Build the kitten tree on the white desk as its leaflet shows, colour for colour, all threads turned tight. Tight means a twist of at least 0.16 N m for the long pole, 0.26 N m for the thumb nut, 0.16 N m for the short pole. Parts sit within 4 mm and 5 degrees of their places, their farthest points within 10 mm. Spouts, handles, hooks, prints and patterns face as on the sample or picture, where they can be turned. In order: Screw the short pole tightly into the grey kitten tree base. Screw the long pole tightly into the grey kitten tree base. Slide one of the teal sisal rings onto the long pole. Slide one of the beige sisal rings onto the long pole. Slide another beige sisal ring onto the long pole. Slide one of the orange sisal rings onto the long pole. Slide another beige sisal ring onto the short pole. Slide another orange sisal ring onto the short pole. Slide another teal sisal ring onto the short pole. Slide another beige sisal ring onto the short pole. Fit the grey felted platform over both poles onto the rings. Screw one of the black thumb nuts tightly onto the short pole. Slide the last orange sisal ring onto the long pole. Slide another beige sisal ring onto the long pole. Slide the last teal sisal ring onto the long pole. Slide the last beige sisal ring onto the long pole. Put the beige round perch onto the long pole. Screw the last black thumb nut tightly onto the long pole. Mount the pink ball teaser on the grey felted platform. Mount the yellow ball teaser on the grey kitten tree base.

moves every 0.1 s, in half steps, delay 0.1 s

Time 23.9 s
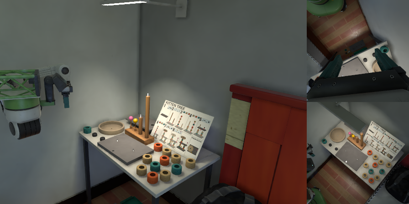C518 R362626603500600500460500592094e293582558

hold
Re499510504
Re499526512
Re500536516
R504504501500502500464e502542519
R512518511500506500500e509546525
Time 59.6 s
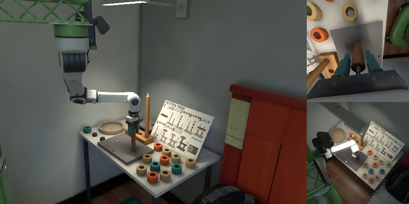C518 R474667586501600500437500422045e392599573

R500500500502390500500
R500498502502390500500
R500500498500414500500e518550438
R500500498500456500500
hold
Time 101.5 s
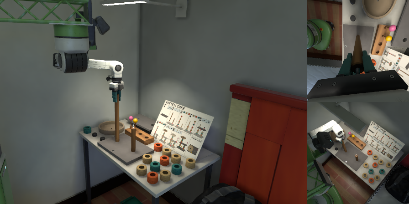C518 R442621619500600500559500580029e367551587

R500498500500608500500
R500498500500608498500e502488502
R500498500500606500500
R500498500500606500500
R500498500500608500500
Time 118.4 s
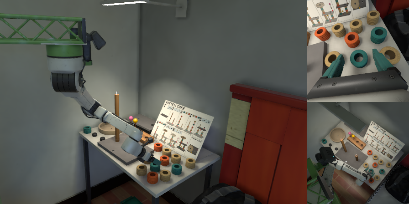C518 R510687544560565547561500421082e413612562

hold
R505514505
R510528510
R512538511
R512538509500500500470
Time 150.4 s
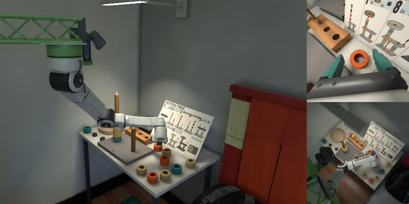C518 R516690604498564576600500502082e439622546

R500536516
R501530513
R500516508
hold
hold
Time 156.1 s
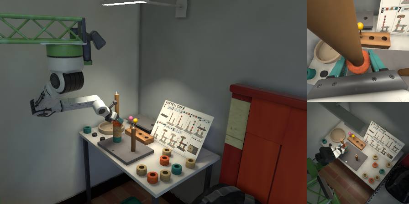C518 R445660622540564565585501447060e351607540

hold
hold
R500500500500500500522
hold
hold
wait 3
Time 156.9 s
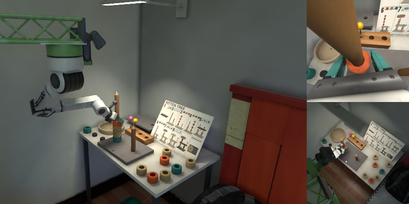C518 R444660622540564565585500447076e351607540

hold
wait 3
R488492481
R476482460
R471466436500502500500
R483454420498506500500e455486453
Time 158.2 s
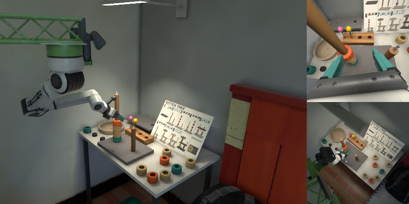C518 R450644600547564561579500439082e344604534

R608492458500520500500e566524552
R610508467500520500500e575526549
R610520473500518500500e580528544
R609532479500516500500e584526539
R606540483500516500500e583526533
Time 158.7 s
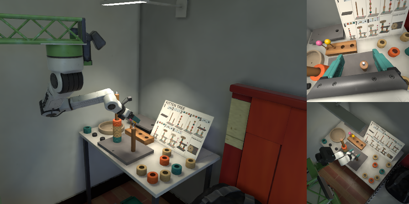C518 R478643591556565552568500426082e362610548

R604546484500516498500
R602548484500516498500
R600550481500516500500
R599550479500516500500e585518515
R598550473500514498500e585518506
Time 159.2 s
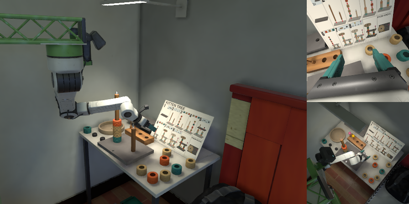C518 R508657585563565542555500417082e390616556

R597550468500514498500e585514505
R596548464502516500500e587508503
R595548462502516500500
R593546457500516498500
R590548452500516498500
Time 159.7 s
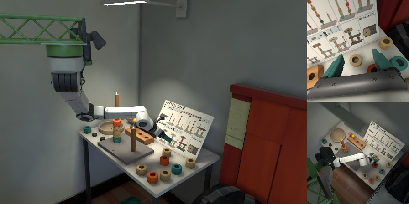C518 R531669577568565534544500410082e408618557

R589548448500516498500
R588546446500516500500
R584544445500514500500e601478490
R580542446500514498500
R563532455500512498500
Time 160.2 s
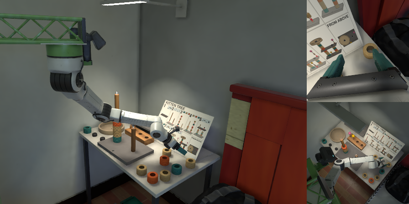C518 R557683562573565523530500405082e439615554

R544522469500508500500
R521510486
R507502495
hold
hold
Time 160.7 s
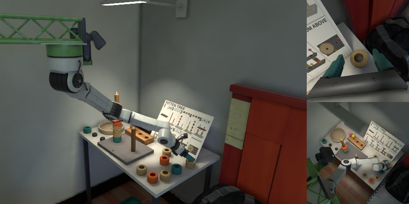C518 R565687556574565519525500403082e446613551

hold
R505514503
R511528505
R516538503
R516538503500500500471
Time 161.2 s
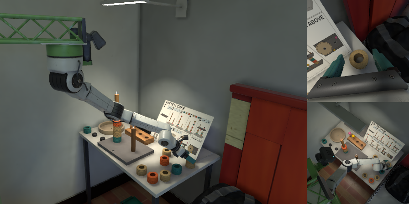C518 R567692557574565519525500403082e451613549

R516536503
R511528505e541486480
R506516501e527488490
Re511494498
hold
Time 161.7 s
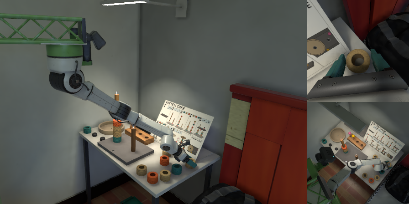C518 R570698557574565519525500403067e459611545

hold
hold
R500476500
R498450502500500498493
R479426512500498498500
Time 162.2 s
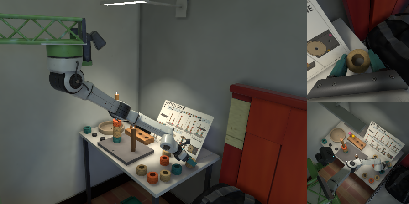C518 R570695557574565519525500403059e458610546

R454420521500498500504
R431426534500496500500
R415442541500494500500
R407448543500492500500
R405446542500492500500e392496533
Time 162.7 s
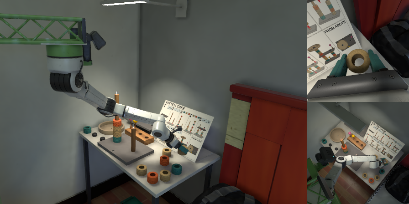C518 R551676566573564523530500405059e430609562

R407444541500492500500e395490528
R409442539500494502500e402482525
R410436537500494502500e405474522
R411434533500492500500e407468520
R410434529500492500500e409466515
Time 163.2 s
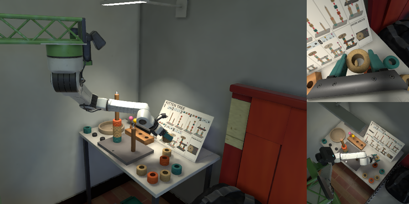C518 R530661575572564527536500407059e409606567

R408438527500492500500
R404444528500492500500
R400450527498494500500
R396454526498494502500e402456490
R394458524500492502500
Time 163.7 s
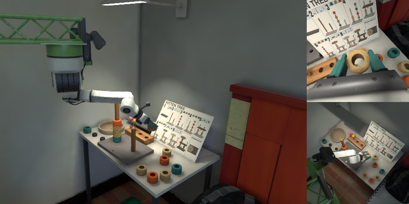C518 R504646582570564532542500409059e384596568

R394462524500492500500
R396472524500494500500
R414498518500494500500e427470469
R440524513e451494471
R470538508e478514479
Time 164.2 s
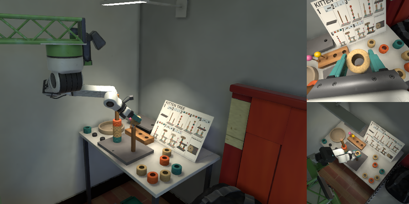C518 R480641587567564537548500412059e360586562

R489536504e496516489
R500522500e503514495
R498508500
hold
hold
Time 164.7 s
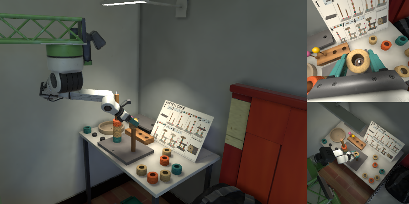C518 R477647588567564537548500412059e357589558

hold
R502506500
R502516498
R500524498
R500532498
R500554500
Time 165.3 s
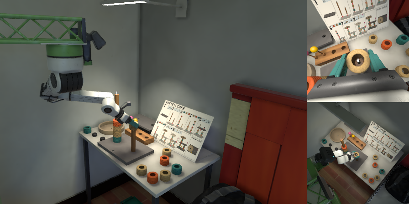C518 R477652588567564537548500412059e358591558

R500574500e512544484
R498588500e515550481
R498596500e521542488
R500600500e528534496
R500598498e530538494
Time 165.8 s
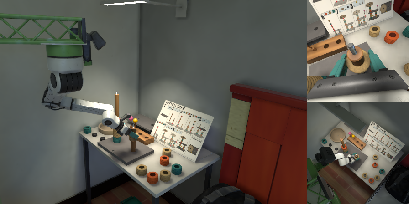C518 R477672588568564537548500412059e361600555

R498584498e525538489
R498566500e521534488
R498544500e514522491
R500528500e510514494
R500514500
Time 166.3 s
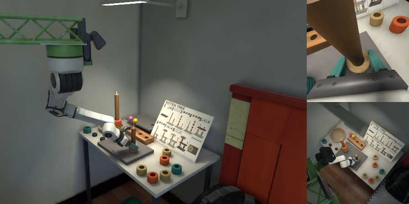C518 R477690588567564537548500412059e367609553

hold
R498502500
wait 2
R498502500500498502523
hold
R498502500500500500500
hold
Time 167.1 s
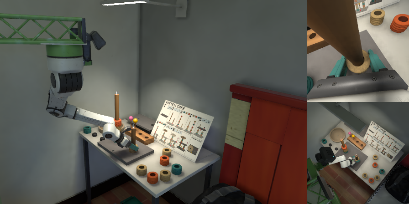C518 R477691588567564537548500412059e368610552

hold
hold
R500498500
hold
hold
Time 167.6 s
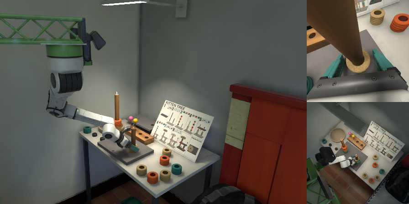C518 R477692588567564537548500412082e368610552

hold
R482492490
R464484478
R447472460
R449464444e432486456
R479456428498502500500e451502452
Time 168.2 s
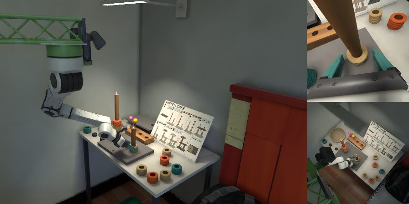C518 R469688582567564537548500412082e357607546

R522456419498504500500e480522459
R555460420500506500500e508538471
R567466429500506500500e531544482
R583480451500506500500e555546500
R593498476500506500500
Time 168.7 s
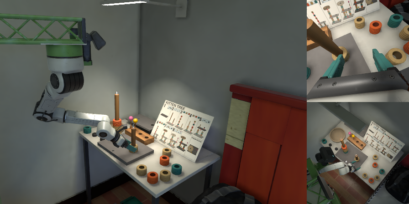C518 R476678564568564534545500411082e357614539

R598516499500506500500e592526545
R599526516500504500500e600518549
R601528514500504500500e601522535
R601526506500504500500e598526518
R599524497500504500500e596524509
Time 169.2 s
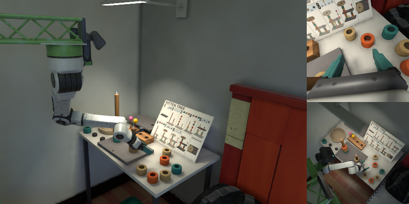C518 R502682563570565531541500409082e380621548

R594520492500504500500e592520502
R576514490
R553508493500502498500
R525504497
R508500500
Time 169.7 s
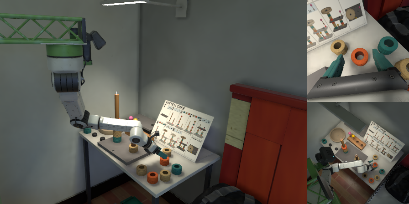C518 R523687562571565529538500408082e401626549

hold
hold
hold
R505514503
R511528507
R515538505
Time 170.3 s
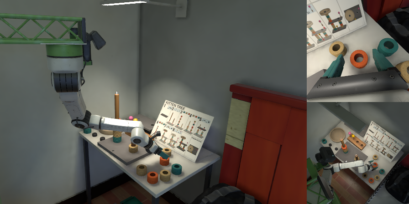C518 R525688562571564529538500407082e403626549

R515538505500500500471
R515536505
R513528507
R505516503
R502506500
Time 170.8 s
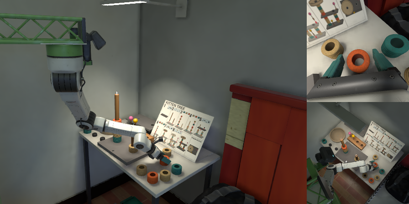C518 R529698564571564529538500407074e410627548

R500500500
hold
hold
R500476500500500500491e492500500
R498450502
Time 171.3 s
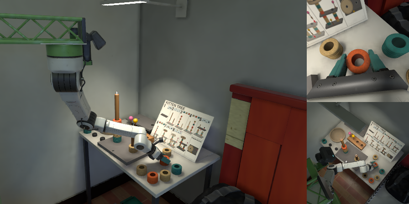C518 R529698564571564529538500407060e410627548

R484428509500498500500
R467418519
R448416530500496500500e439470527
R436420537500496500500e431466526
R434420541500494500500e429462525
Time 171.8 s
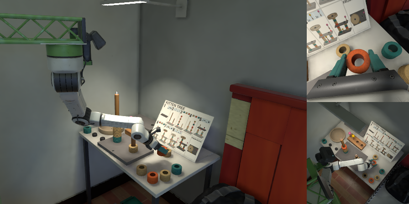C518 R521678568570564530540500408060e396620554

R434420541500494500500e433456526
R436418539500494500500e436452523
R436418541500494500500e438448521
R436418541500494500500e438444519
R436420539500494500500e437442515
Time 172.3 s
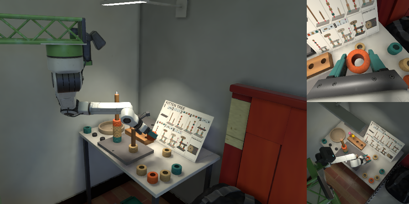C518 R504657579568564534545500411060e379608560

R432420538500494500500e436440510
R429424535500494500500e434440504
R422438530500496500500e428444492
R420460521500496500500
R438502511500496500500e447472478
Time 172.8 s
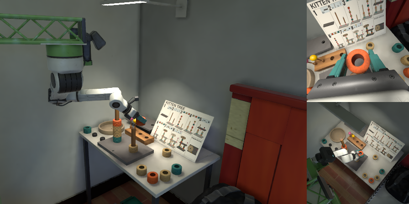C518 R487640587567564537549500413060e365595560

R463538502e474482490
R484548500e493496496
R494540501e501510496
R500522498e503510497
Re502506498
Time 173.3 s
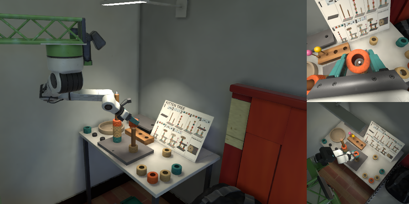C518 R477646588566564539550500414060e357592557

hold
hold
R500506500
R500514500
R500524500
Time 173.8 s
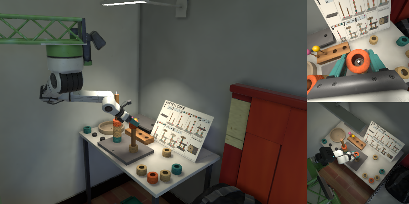C518 R477648588566564539550500414060e357593557

R500534500
R498554500
R500574500
R500590498500498500500
R500592498e521536490
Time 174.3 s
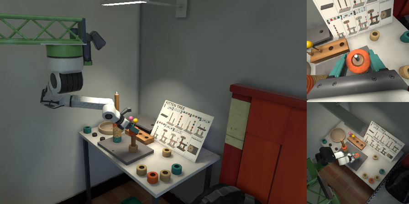C518 R477665588566564539551500414060e360601554

R498582500
R498566500
R498546500
R500528500
R500512500
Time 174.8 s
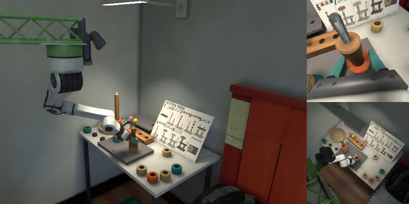C518 R477681588566564539551500414060e364606552

hold
hold
hold
R500500500500500500522
hold
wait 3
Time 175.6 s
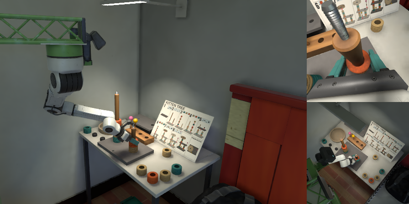C518 R477681588566564539551500414066e364607552

hold
hold
hold
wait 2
R480492489
R459482474
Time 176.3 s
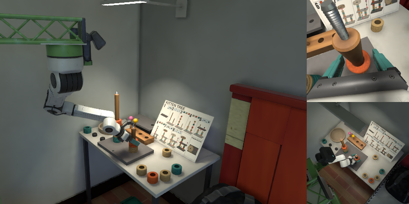C518 R477681588566564539551500414082e364607552

R447470451500502500500e437486459
R454464432500506500500
R490464416500510500500
R534470409500512500500e500520482
R572482418500516500500e535540500
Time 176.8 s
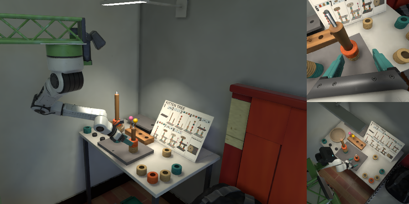C518 R469673572568564536547500412082e352604544

R589494432500516500500e560544515
R600510455500516500500e581542530
R607522470500516500500e595538535
R607530479500516500500e605524546
R606530474500514500500e610512547
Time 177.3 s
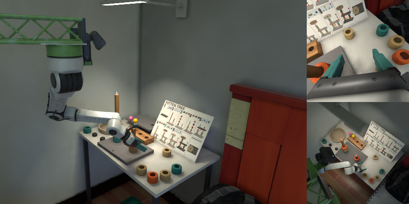C518 R494675558572564526534500406082e368614548

R605528468500514500500e609514534
R605526462500514500500e607520518
R603526459500514500500e605520507
R602524457500514500500e604516501
R598522454500514498500
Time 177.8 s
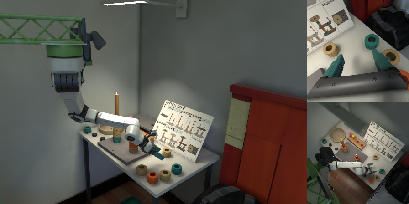C518 R522682549574565516521500402082e397619556

R592522453500512498500
R574516463500510500500
R553510473500508500500
R527504488
hold
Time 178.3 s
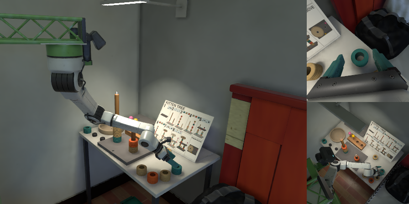C518 R541687540576565509512500401082e420620555

hold
hold
hold
R506514501
R512528503
R516536502
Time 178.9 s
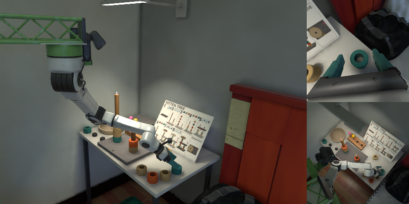C518 R542689540576564509512500401082e422620554

R516538502500500500471
R516536502e522512482
R514530503
R508516502
R502504498
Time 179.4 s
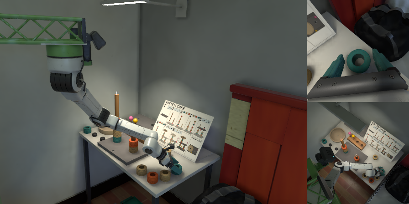C518 R546698540576565509512500401076e428622551

hold
hold
hold
R500476500
R497450503500500500492
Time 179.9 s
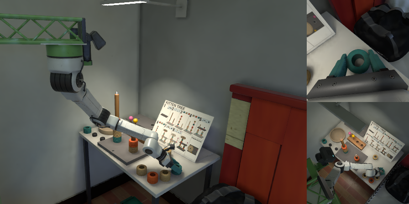C518 R546698540576565509512500401060e429622551

R482426515500496500500
R463418529500494500500
R443422545500490500500e424480530
R430432556500488500500e414482526
R423436559500488500500e411480521
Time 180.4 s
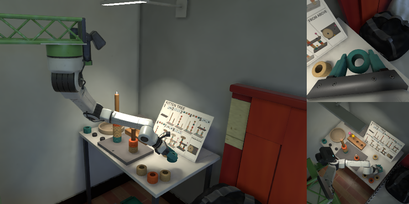C518 R535677549575564514519500402060e413617559

R423436559500486500500e413472522
R423434559500486500500e418466519
R424434557500486500500e420464517
R424432557500486500500e421460515
R424432557500486500500e422456511
